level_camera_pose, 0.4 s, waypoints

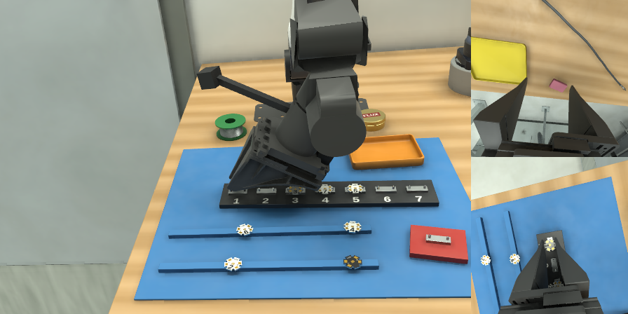R -41 384 571, -49 87 9, 12 -4 99, 19. L 655 292 432, -2 100 -3, 99 1 -16, 75. Camera 1240, -6 52 85, 99 11 0
R490596393451587509512496599019 L664573358498600497599501484075

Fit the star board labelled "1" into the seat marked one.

R490596393451587509512496599018
